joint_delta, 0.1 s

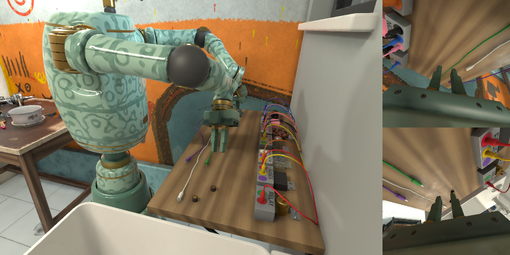R joints 93 21 -109 96 127 -129 69, 440 -181 85, -5 -54 -84, 82 -50 27, 22. L joints 102 24 -120 89 111 -103 19, 518 223 83, 10 46 -88, -98 -11 -17, 22. Torso joints 353. Base. Camera 415 -810 433, -9 91 -40, 100 10 0

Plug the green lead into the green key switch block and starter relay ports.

R486395460407585437424500 L488515449488473445438500 B500500500
